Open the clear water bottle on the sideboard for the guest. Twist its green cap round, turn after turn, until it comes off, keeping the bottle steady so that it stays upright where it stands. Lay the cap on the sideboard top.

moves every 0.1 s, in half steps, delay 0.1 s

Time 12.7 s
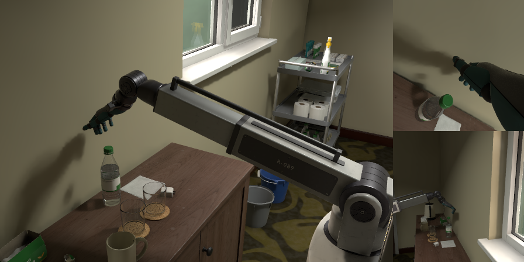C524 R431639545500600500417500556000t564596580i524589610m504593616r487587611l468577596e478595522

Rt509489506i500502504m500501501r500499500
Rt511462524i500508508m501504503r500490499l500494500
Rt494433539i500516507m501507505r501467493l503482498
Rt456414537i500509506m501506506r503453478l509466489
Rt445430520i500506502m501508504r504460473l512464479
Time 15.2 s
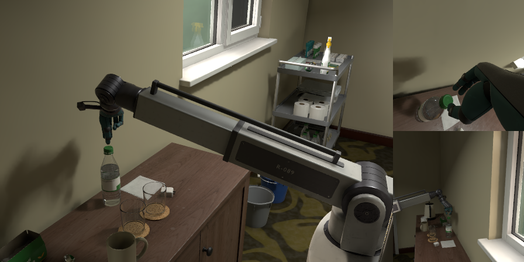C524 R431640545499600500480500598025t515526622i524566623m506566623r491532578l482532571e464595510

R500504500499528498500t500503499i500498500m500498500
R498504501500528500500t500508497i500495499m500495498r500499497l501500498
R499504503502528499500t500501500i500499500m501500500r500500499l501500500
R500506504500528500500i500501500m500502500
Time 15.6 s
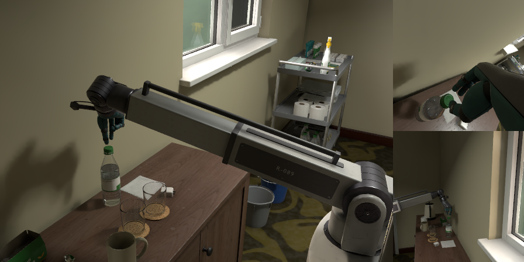C524 R431641545500600500499500600016t516532621i524563623m506563622r491531577l482532570e459596509

R499506503500528500500m500503501r500500501l500500501
R499506503500530500500
R501504502499530498500i500501500
R501504502499528498500
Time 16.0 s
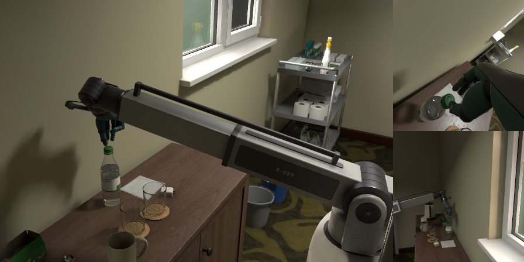C524 R431642546500600500523500597021t515529622i524565623m506566623r491531578l482532570e452597509

R499502503500528500500
R499502503500526500500
hold
R500500500500504500500
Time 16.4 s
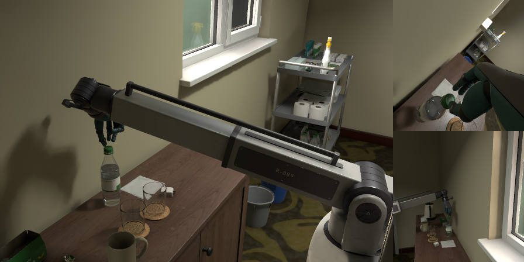C524 R431642546500600500538500592021t515529622i524566623m506566623r492531578l482532570e448597510

hold
hold
R499510503
R498522501
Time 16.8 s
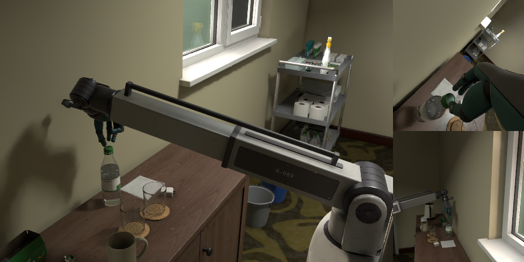C524 R431642546500600500539500592021t515529622i524566623m506566623r492531578l482532570e447597510

R498526501
R500522500500496500500
R501512502500474500500
R501508502499450498500t499500500
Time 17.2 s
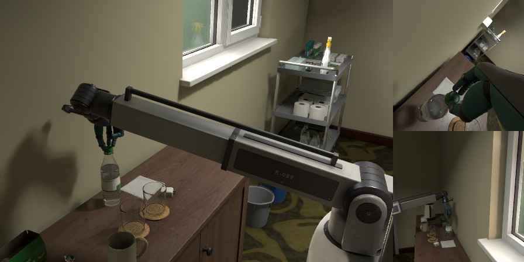C524 R431647545500600501536500593021t516529622i524566623m506566623r492531578l482532570e447601510

R499508503499436498500
R499508503500432500500t498501500i500499500
R499508503498432501500
R499508503498432501500t499504499m501500500r500500499
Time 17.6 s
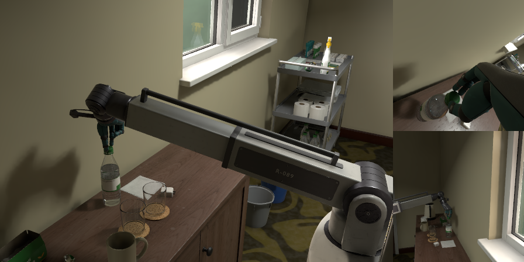C524 R431646545500600500485500599022t516529622i524566623m506565622r492531578l482532570e461601510

R499508503500432500500t500508498i500497499m500497499r500499496l501500497
R499508503500432500500l502499496
R499508503498434501500r500499496
R499508503498434501500m500498500r500499496l502500496
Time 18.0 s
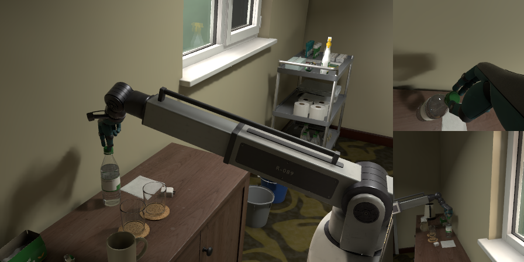C524 R431646545500600500441500581020t517530622i524565622m506564622r492530575l483531567e472601515

R500508504498432501500r500499496l501500496
R499510503498432501500r500499496
R499510503498432501500r500499496
R499510503500434500500t498507498r500500497
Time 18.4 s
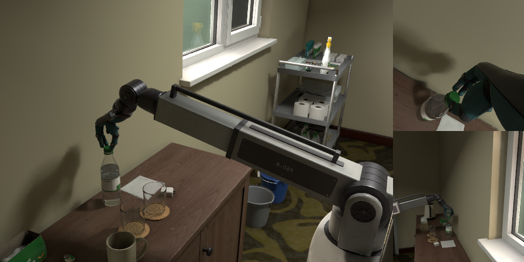C524 R431646545500600500410500544020t517530622i524565622m506564622r492529571l483531562e479601525

R498510504500434500500i499497500
R498510504498432501500
R499510503497432499500
R499510503497432499500t499507498r500500498
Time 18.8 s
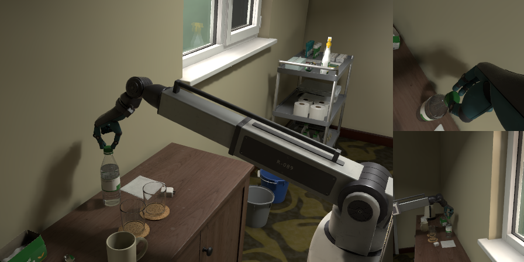C524 R431646545500600500400500498019t517530622i523565623m506564622r492529570l483531562e479601536

R498510504499432498500r500500497l501500500
R498508504500436500500l501500499
R499500503498460501500r500500497
R499492503497486499500r499500497l500500499
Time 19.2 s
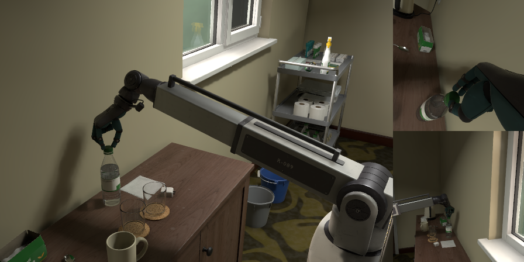C524 R431646545499600501409500458018t517531621i523565623m506564622r492529568l483531561e475601546

R499484503499508498500t499505499
R499478503500526500500t499501500i500501500m501500500r499500499l500500501
R500484500500558500500t499494502i501503501m500503501r500502508l500501509
R500496500500588500500m500503501l500501507
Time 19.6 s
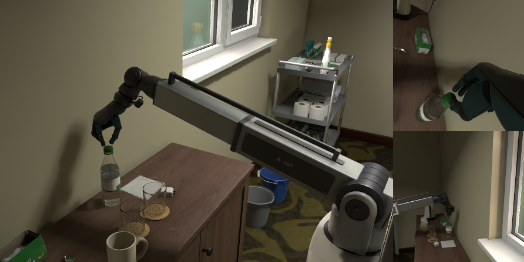C524 R431642546500600500403500478015t516534621i523564623m506564622r492529570l482531562e477598542

R500500500500604500500r500501507
R501500502503606501500r499501503l500501502
R500500500503606501500r500500503l500501504
R500498500503606501500
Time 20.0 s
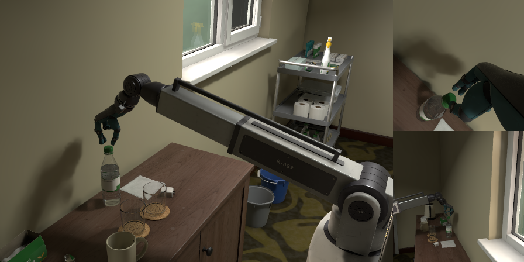C524 R431643546500600499409501542021t515529622i524566623m506566623r491531577l482532567e479598528

R498498501503606501500r500500501
R498498501502608499500
R498500501502606499500
R498500501502606499500
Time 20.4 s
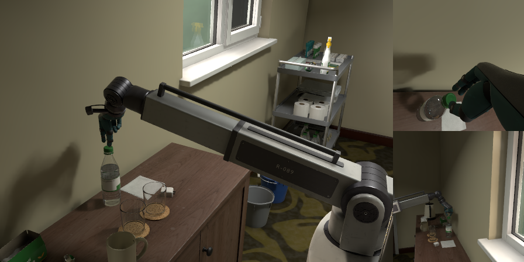C524 R431642545499600499473501596021t515529622i524566623m506566623r491531579l482532570e465597511

R499500503502608499500
R499500503501600497500
R498500501501564497500
hold
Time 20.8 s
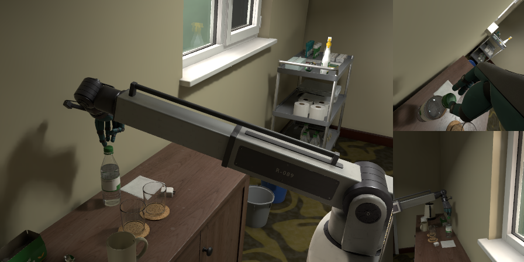C524 R431642546499600500535501594021t515529622i524566623m506566623r491531579l482532570e450597510

R501500502501504497500
hold
hold
R512500516
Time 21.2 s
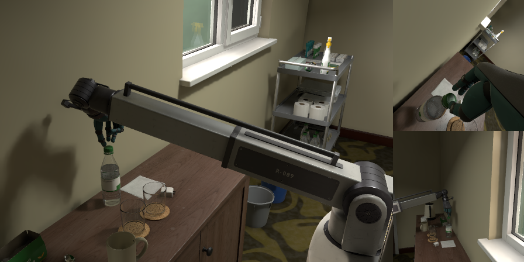C524 R431643546500600500539500592021t515529622i524566623m506566623r491531579l482532570e447597510

R526500533
R542498552
R551498565
R555500569
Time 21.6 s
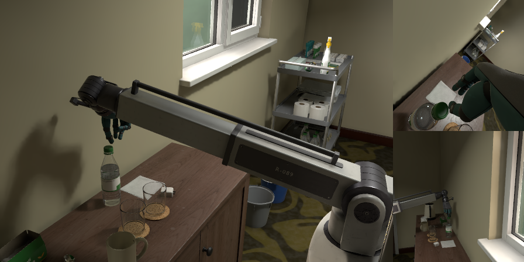C524 R439642555500600500539500592021t515529622i524566623m506566623r491531579l482532570e454597518

R554500567
R546500558
R537500548
R528500537
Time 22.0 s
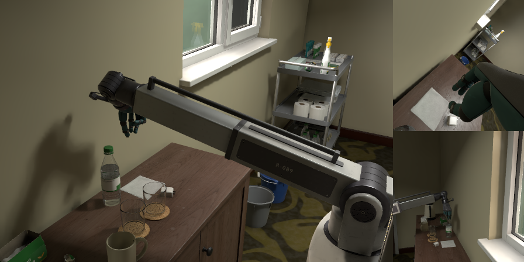C524 R449642567500600500539500592021t515529622i524566623m506566623r491531579l482532570e463597529

R519500526
R510500515
hold
R500500500
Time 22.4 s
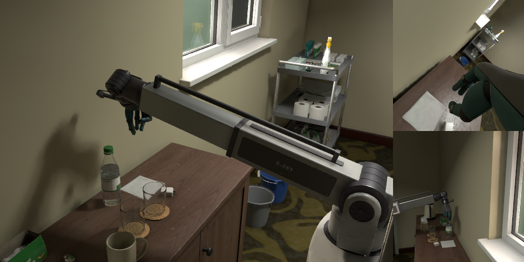C524 R452642570500600500539500592021t515529622i524566623m506566623r491531579l482532570e465597531

hold
hold
hold
R500510500
R500520500
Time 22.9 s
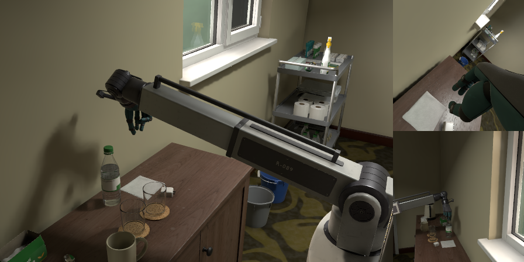C524 R452642570500600500539500592021t515529622i524566623m506566623r491531579l482532570e465597531

R499522503
R499518503500496500500
R501512502500474500500
R501506502498448501500
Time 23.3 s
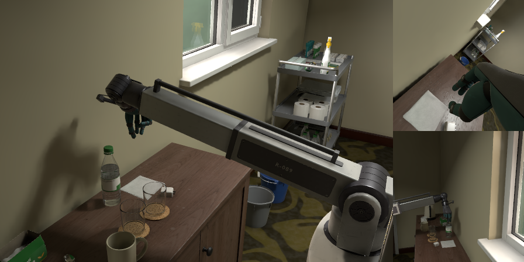C524 R451646570500600500538500593021t515529622i524566623m506566623r491531579l482532570e466601531

R501500502498436501500
R501500502500434500500
R501500502500434500500
R501500502500434500500
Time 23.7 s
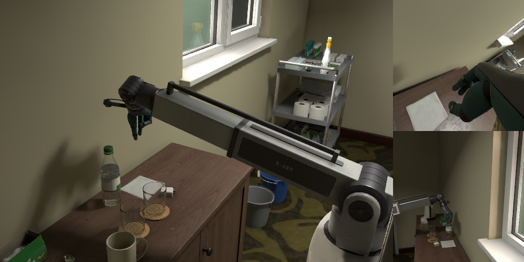C524 R451647570501600500497500600021t515529622i524566623m506566623r491531579l482532570e477602530

R501498502499434503500
R501498502499434503500
R501498502498434501500
R499500503500434500500
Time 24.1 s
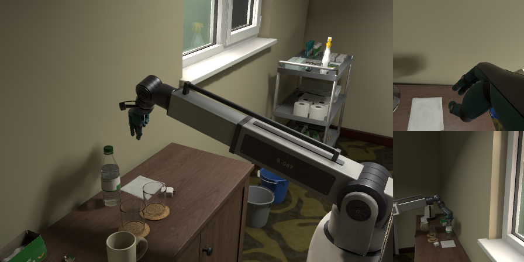C524 R452647570500600500446500584021t515529622i524566623m506566623r491531579l482532570e491602536

R499500503498432501500
R501500502498432501500
R501500502498434501500
R499500503498434501500
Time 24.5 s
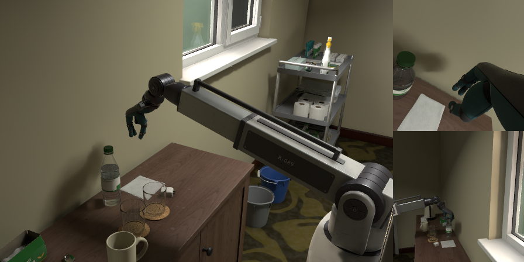C524 R452647570501600500416500554021t515529622i524566623m506566623r491531579l482532570e496602543

R499500503498434501500
R499500503498434501500
R500498500498434501500
R501498502498432501500
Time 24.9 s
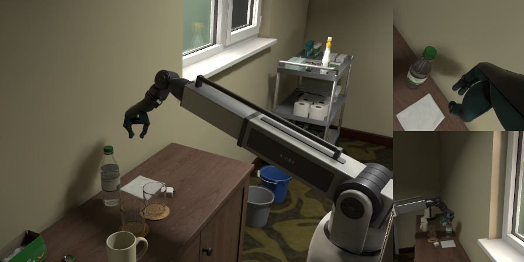C524 R452647570500600501400500503021t515529622i524566623m506566623r491531579l482532570e497602557

R499500503497432499500
R499498503499438498500t500499500i500501500m500501500
R499492503500462500500t500496500i500505500m500504500
R501486502498484501500t500492500i500508500m500508500
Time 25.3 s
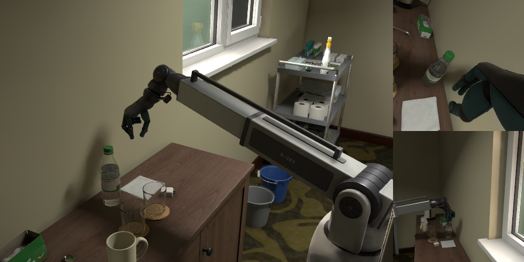C524 R451647570500600501409500459022t515529622i524566623m506566623r491531579l482532570e492601568

R500488500t500492500i500508500m500508500
R500494500499500498500i500505499
R500502500
R498506501
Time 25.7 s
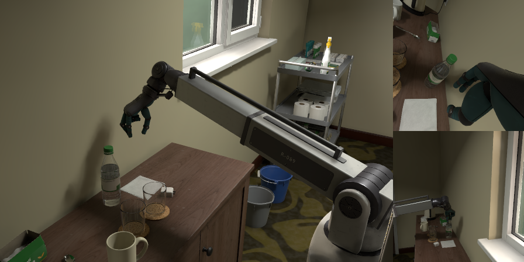C524 R452645570500600500410500456038t515521622i524574623m506574623r491531579l482532570e492600568

R498514501
R500518500
hold
R501504502
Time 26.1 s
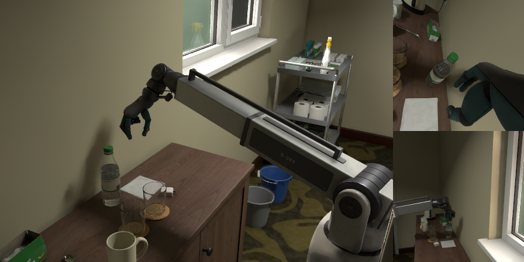C524 R452647570500600500410500457039t515520622i524575623m506575623r491531579l482532570e492602568

hold
hold
Rt500503500i500499500m500498500
Rt500506500i500496500m500495500
R498500501i500492500m500491500
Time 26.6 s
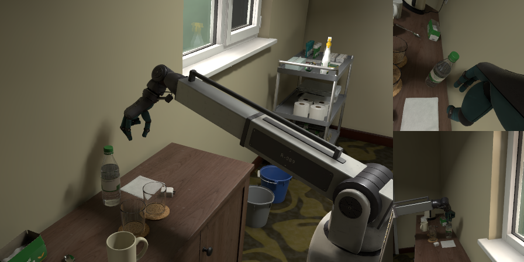C524 R452648570500600500410500457035t515523622i524574623m506573623r491531579l482532570e492602568

Rt500505500i500490500m500495500
Rt500505500i500496500m500495500
R500500500t500504500i500496500m500497500
Rt500502499i499499500m500498500r500500499
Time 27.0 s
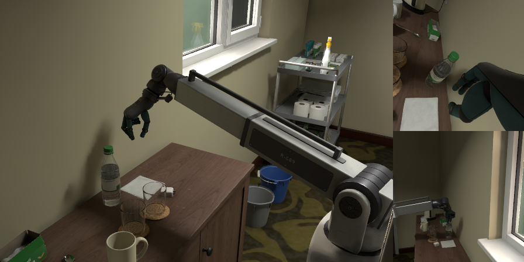C524 R452648570500600500410500457023t515528622i524566623m506566623r491531579l482532570e492602568

Rt501506498i499496500m500496499r500499497l500500499
Rt500500499i499500500m500499500r500500499l500500501
R500498500t500504499i500499499m500498499r500500499l501500500
R500494500t499498501i501501500m500501500r500500501l500500501
